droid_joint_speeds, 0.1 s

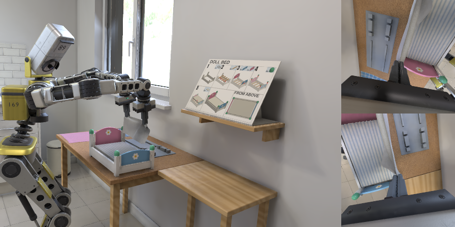R joints 107 42 -103 74 -70 79 -78, 562 -228 239, 14 23 -96, 93 29 20, 2. L joints 107 -3 -99 64 -82 92 -7, 503 -41 241, 16 14 -98, -94 -29 -20, 2. Torso joints 366. Base. Camera 199 -1616 547, 34 93 -18, 94 -33 6

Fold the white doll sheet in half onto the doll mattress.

[-0.20, -0.13, 0.05, -0.22, -0.07, -0.32, -0.14, 1.00, -0.09, -0.02, -0.15, -0.14, -0.25, -0.20, -0.11, 1.00, 0.000, 0.000, 0.000, 0.00]
